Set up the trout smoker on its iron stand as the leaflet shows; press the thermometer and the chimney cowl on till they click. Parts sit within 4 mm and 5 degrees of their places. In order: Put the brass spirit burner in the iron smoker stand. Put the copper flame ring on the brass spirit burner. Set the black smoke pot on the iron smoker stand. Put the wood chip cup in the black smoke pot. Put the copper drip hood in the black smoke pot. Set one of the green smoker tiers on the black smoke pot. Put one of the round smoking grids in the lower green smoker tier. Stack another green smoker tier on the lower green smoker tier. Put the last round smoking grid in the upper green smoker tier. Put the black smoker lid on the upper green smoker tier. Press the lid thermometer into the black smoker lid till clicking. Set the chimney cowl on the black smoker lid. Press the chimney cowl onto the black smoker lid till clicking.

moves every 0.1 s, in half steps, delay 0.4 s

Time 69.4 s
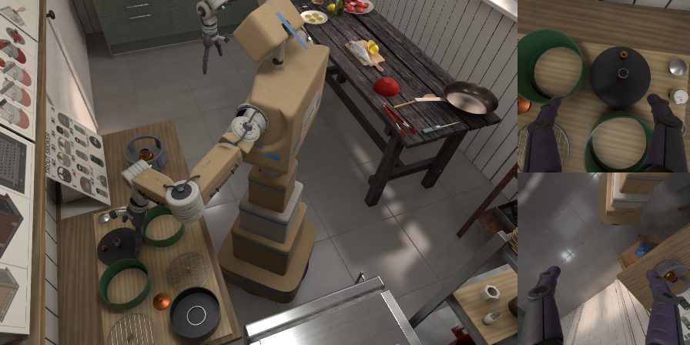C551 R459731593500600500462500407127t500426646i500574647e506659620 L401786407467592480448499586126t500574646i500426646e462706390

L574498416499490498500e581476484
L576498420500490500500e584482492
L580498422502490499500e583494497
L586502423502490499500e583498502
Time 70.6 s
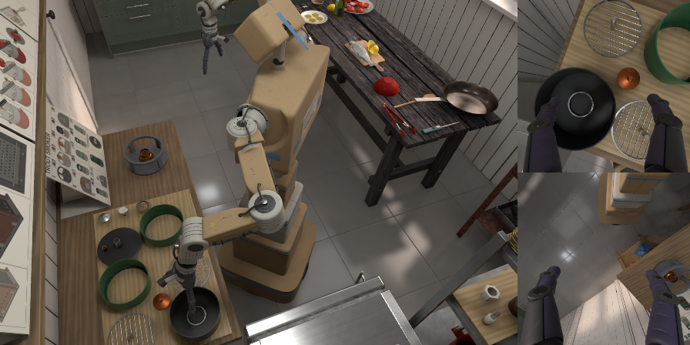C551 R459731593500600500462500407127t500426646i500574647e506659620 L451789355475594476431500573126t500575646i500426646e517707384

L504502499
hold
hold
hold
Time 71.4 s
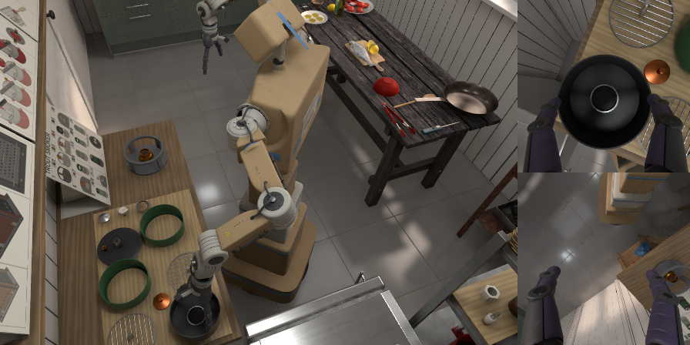C551 R459731593500600500462500407127t500426646i500574647e505659620 L461794349476594476429500571126t500575646i500426646e523706386

hold
hold
hold
Lt500505498i500495498
Lt500514492i500486493
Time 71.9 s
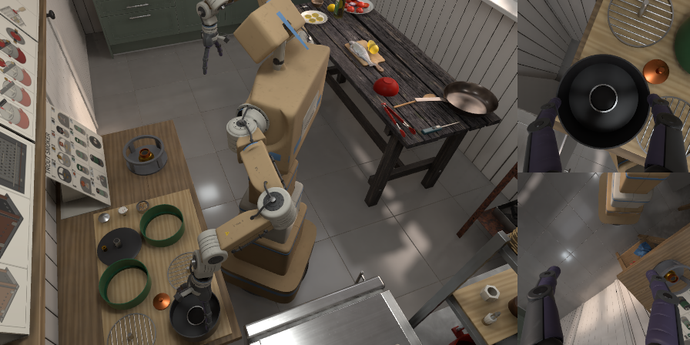C551 R459731593500600500462500407127t500426646i500574647e505659620 L461794349476594476429500571126t500575646i500426646e523706386

Lt500522485i500477486
Lt500522483i500477484
Lt500514488i500484488
hold
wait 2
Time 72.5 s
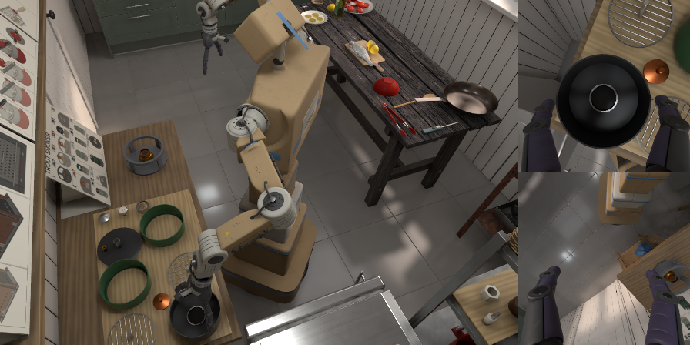C551 R459731593500600500462500407127t500426646i500574647e505659620 L461794349476594476429500571126t500588638i500414640e523706386

L502528499t500494505i500507504e487500495
L501552497t500488510i500513508e474502491
L503540498t500488510i500513509e481502493
Lt500488509i500512508
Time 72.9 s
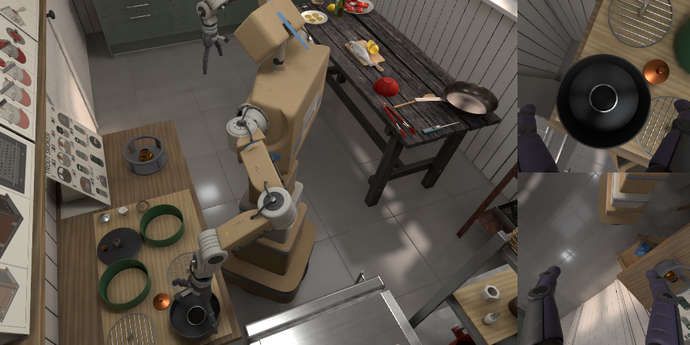C551 R459731593500600500462500407127t500426646i500574647e505659620 L461794349476594476429500571126t500602626i500398629e523706386

Lt500488508i500512508
Lt500496502i500509505
Lt500485506i500528510
Lt500473509i500548512
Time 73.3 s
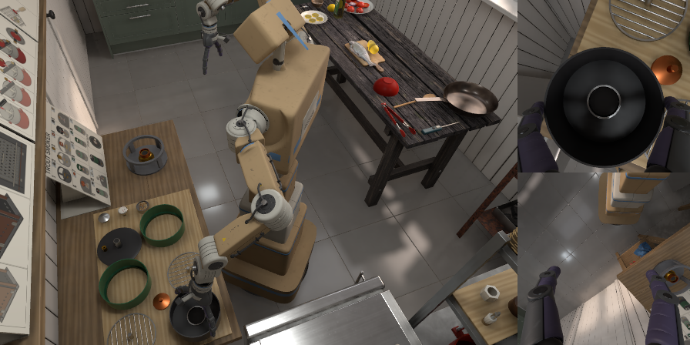C551 R459731592500600500462500407127t500426646i500574647e505659619 L461802348476594476429500571126t500590636i500410637e520706385

L501498502t500467511i500554511
hold
L501494502
L499476506e494476499
L493454512498502501500e496454501
L475444531498508501500e490458499
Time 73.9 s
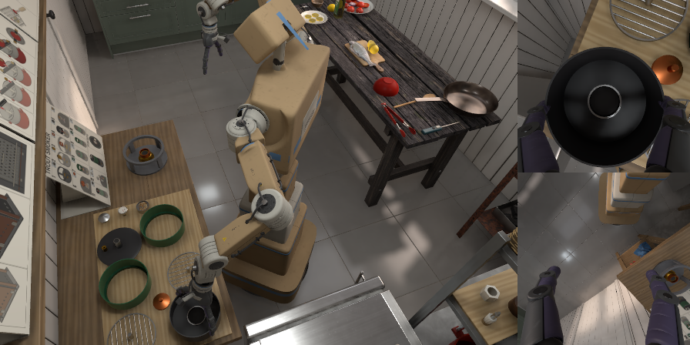C551 R459731593500600500462500407127t500426646i500574647e506659619 L461801348476594476429500571126t500586638i500415639e520706385

L460442551500514500500e484468498
L446444567500520500500e478478496
L440450576500524500500
L438456583501524502500
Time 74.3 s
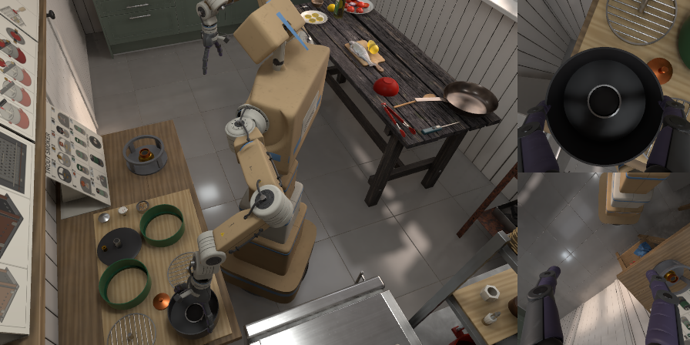C551 R459731592500600500462500407127t500426646i500574647e506659620 L459796350476594476430500572126t500587638i500415639e520701385

L438466587502524499500
L441478588502526499500
L439488592501526502500e437512492
L440492593501526502500e435518493
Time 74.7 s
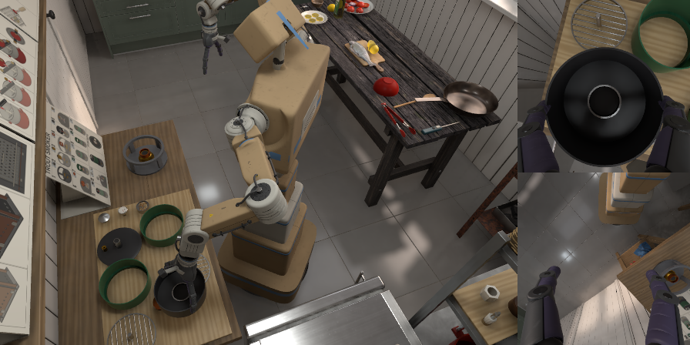C551 R459731593500600500462500407127t500426646i500574647e505659620 L447785365472594479442501581126t500587638i500415639e516695385

L443492594500526500500e427516496
L444492596500528500500e416520501
L445492597500528500500
L448492598501526502500
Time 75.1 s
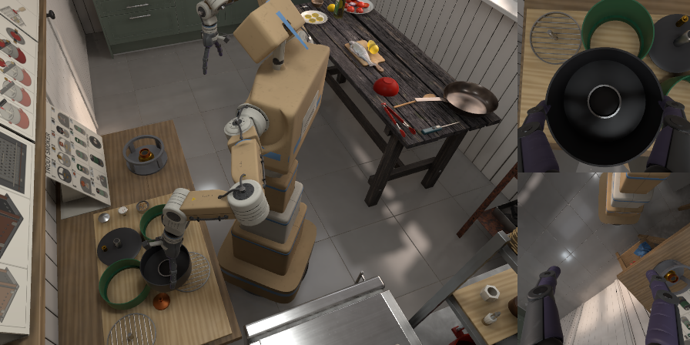C551 R459731593500600500462500407127t500426646i500574647e506659620 L433782384469594485458500591126t500587638i500415639e505694383

L453492599503526501500
L454492601503526501500
L454492601500526500500
L457492601500526500500
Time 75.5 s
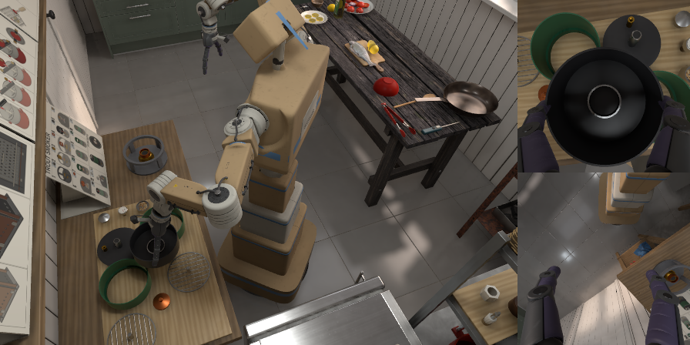C551 R459731593500600500462500407127t500426646i500574647e506659620 L420782404467594491477501597126t500587638i500415639e488698382

L460492602501528502500
L462492605501528502500
L465490606500526500500e418518560
L467490604500526500500e422504567
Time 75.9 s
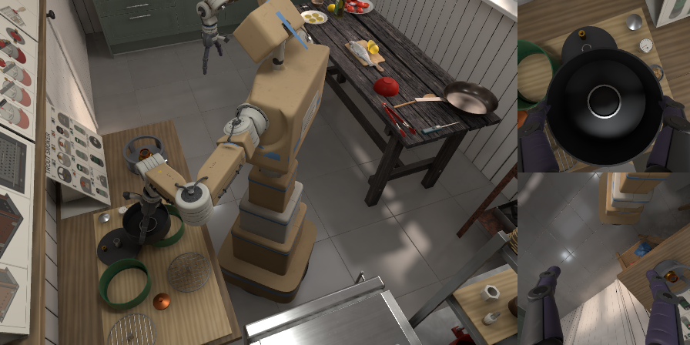C551 R459731593500600500462500407127t500426646i500574647e506659620 L409782425466594498496500600126t500587638i500415639e469704387

L469490605501526502500e430490571
L473492607501526502500e435480575
L473492610501526502500e438472580
L475492606501526502500e445474583
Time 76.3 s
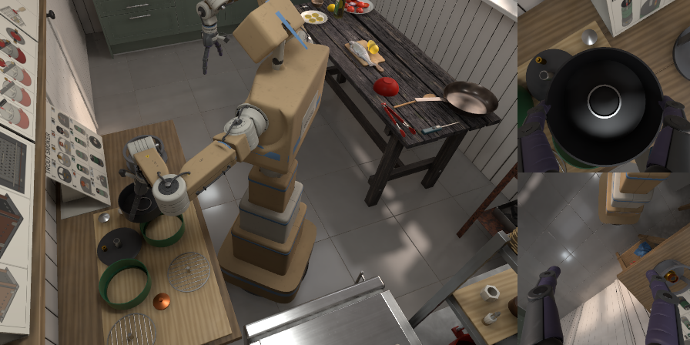C551 R459731593500600500462500407127t500426646i500574647e506659620 L400781448467594505516500599126t500587638i500415639e451709398

L478490607501526502500
L481492607501526502500
L483494610500526500500
L484494609500526500500
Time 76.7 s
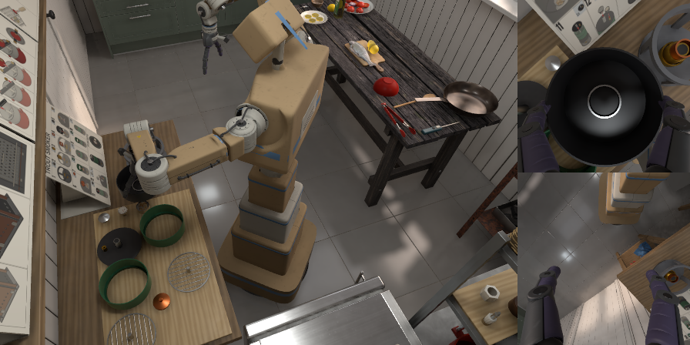C551 R459731593500600500462500407127t500426646i500574647e506659620 L393781471468594512535500594126t500587638i500415639e437705413

L487496610501526502500
L489498609501526502500
L491500605501524502500
L494500588501520502500
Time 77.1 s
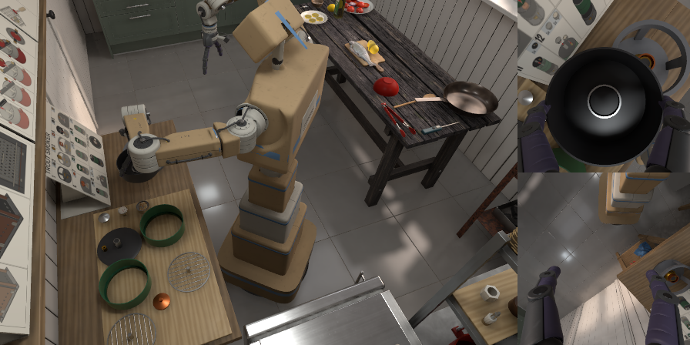C551 R459731593500600500462500407127t500426646i500574647e506659620 L387780494471594517552500585126t500587638i500415639e428703431

L498498562501514502500
L502496532
L504494509501502502500
hold
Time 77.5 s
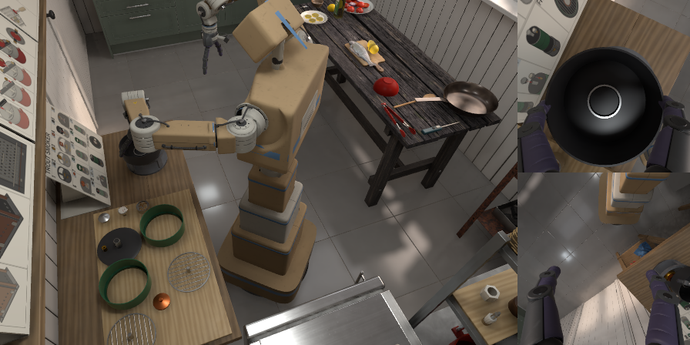C551 R459731593500600500462500407127t500426646i500574647e506659620 L384781517475594523567500574126t500587638i500415639e424704452

hold
hold
hold
L503496498
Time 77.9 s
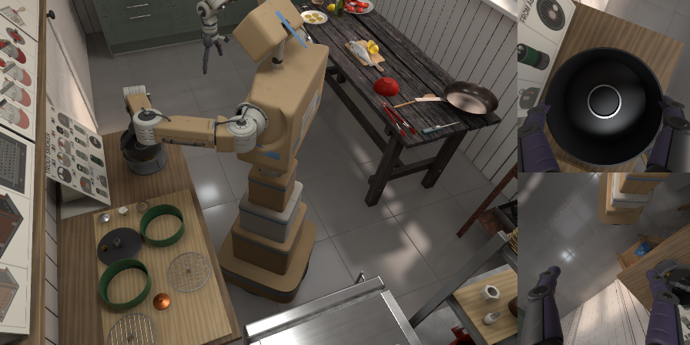C551 R459731593500600500462500407127t500426646i500574647e506659620 L384782524476594524571500571126t500587638i500415639e424704460

hold
hold
L503494498
hold
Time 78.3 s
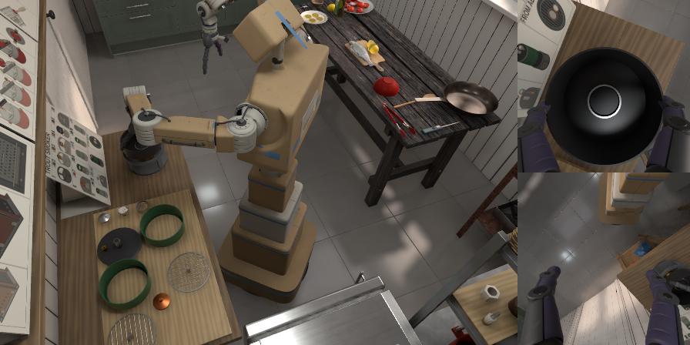C551 R459731593500600500462500407127t500426646i500574647e506659620 L384782523476594524571500571126t500587638i500415639e424704460

hold
L504506499
L504516499t500467511i500551511
L503518498
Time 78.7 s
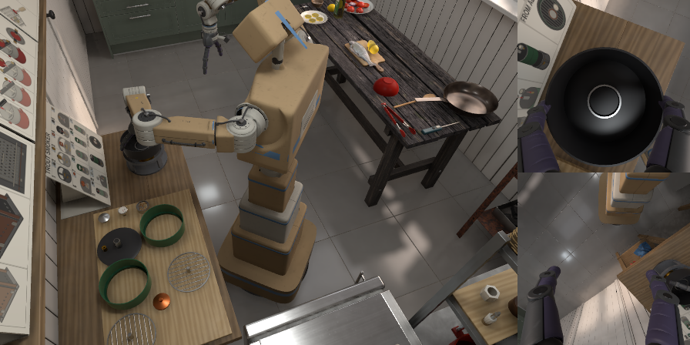C551 R459731593500600500462500407127t500426646i500574647e506659620 L383782523476594524571500571126t500587638i500415639e424704459

L503510498
L504504499
hold
hold
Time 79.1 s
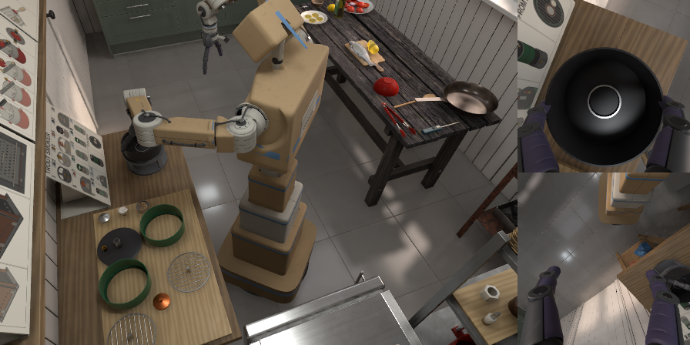C551 R459731593500600500462500407127t500426646i500574647e506659620 L384785523476594524571500571126t500587638i500415639e424705459

L504498499t500484507i500525509
Lt500501500i500500501
L504496499t500502499i500498499
L504490499t500504497i500497497
L503474498t500510491i500490493
L503460498t500511490i500486491
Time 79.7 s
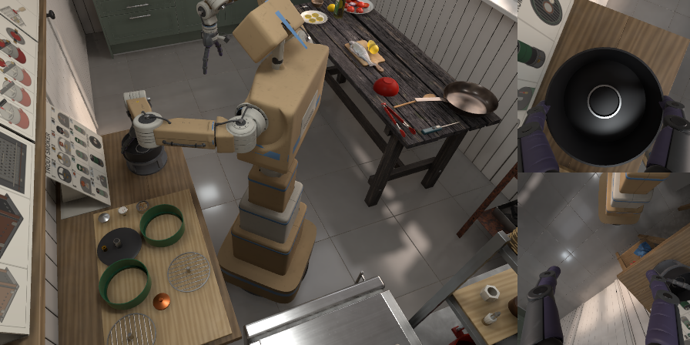C551 R459731593500600500462500407127t500426646i500574647e506659620 L384786523476594524571500571126t500587638i500414639e424707459

L502468499t500507494i500491495
hold
hold
L504498499t500499501
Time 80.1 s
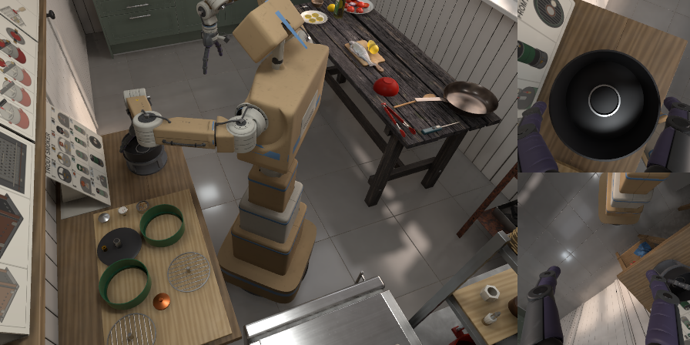C551 R459731593500600500462500407127t500426646i500574647e506659620 L384783523475594524571500571126t500595632i500406634e424705459

hold
L504496495t500494505i500506503
L506490477500496500500t500488510i500512508
L511484452500492500500t500488510i500512508
L515484425501488502500t500488509i500511508
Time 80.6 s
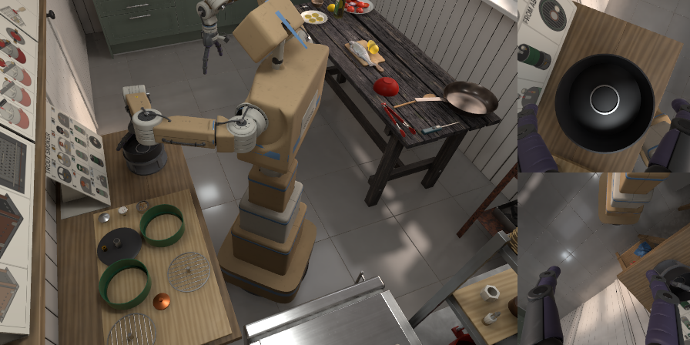C551 R459731593500600500462500407127t500426646i500574647e506659620 L384781523476594524571500571126t500599628i500400630e424703459

L518486406501484502500t500488508i500513508
L520488397500482500500t500488507i500515508
L520492397500484500500t500489504i500514505
L519506403502484499500t500492502i500512503
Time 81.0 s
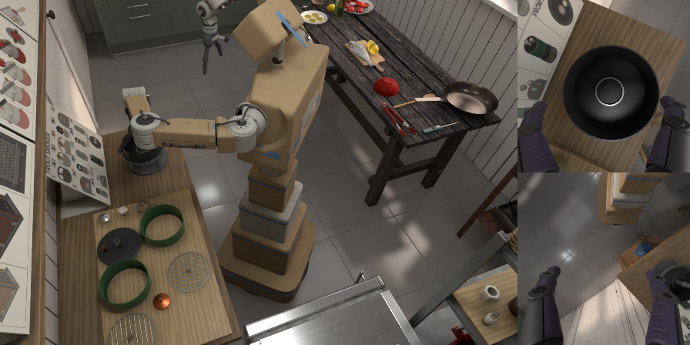C551 R459731593500600500462500407127t500426646i500574647e506659620 L385779516474594523568501573126t500588638i500411638e424703454

L518522408500484500500t500494500i500512501
L517538411500486500500t500497500i500513500
L516552417500486500500t500496500i500512500
L517558418500486500500t500490500i500512500
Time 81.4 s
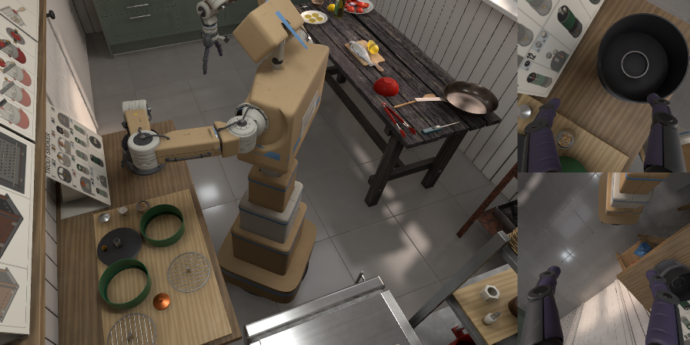C551 R459731593500600500462500407127t500426646i500574647e506659620 L389777495470593521558500581126t500573646i500427646e427702434

L517558418500486500500t500490500i500511500
L517556421501486502500t500491500i500505500
L517556421501488502500t500493500i500505500
L514544435501490502500t500493500
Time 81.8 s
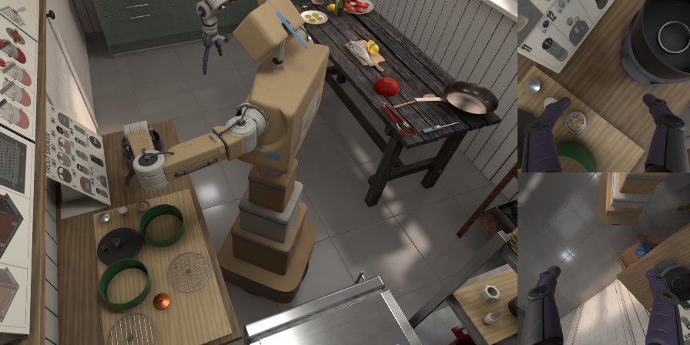C551 R459731593500600500462500407127t500426646i500574647e506659620 L392787476468593518549500587108t500567646i500443646e434707418

L509528456501492502500t500492500
L507514478t500495501i500514500
Lt500499500i500501500
Li500502500
